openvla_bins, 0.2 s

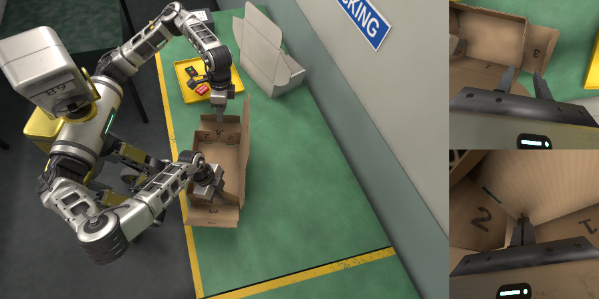R -10 157 898, 40 59 70, 36 -80 48, 2. L -12 -121 910, 1 62 78, 10 -78 62, 40. Base. Camera 881, 1 -50 -86

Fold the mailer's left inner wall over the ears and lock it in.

128 128 128 128 128 128 0 128 125 130 126 127 127 115 128 128 128
